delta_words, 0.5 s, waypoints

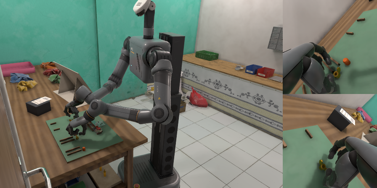R -429 691 1174, 1 100 0, -84 0 54, 12, tips 17 26 108, 26 66 109, 6 43 75, -13 40 66. L -347 691 975, -13 99 -3, 96 14 23, 12, tips 17 -26 108, 26 -66 109, 6 -44 75, -13 -40 66. Base. Camera 1511, 1 40 92, 100 -3 0

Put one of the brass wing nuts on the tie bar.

R left 1 down 2 near 3 cw 2 open 1t500500500i500499500m500500499r500500500 L right 0 tipaway 0 close 1t500501500i501500500m500500499r500500500 B500500500
